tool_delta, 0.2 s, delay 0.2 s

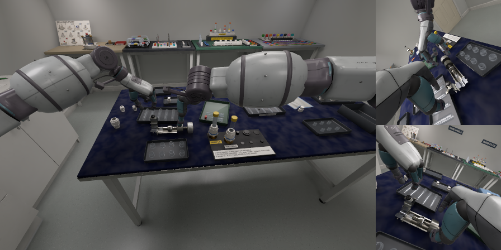R -37 404 529, -21 98 -1, -5 0 100, 37, tips 21 19 153, 21 97 154, 9 54 93. L -197 386 588, -2 98 21, -100 -1 -4, 17, tips 21 -32 153, 23 -84 155, 8 -54 92. Base. Head -1 40. Camera 496, 0 65 76, 100 0 0

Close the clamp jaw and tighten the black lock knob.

R489501539500499500501t500500500i500500500m500500501 L507500521501501500501t500500500i500500500m500500500 B500500500 E499500
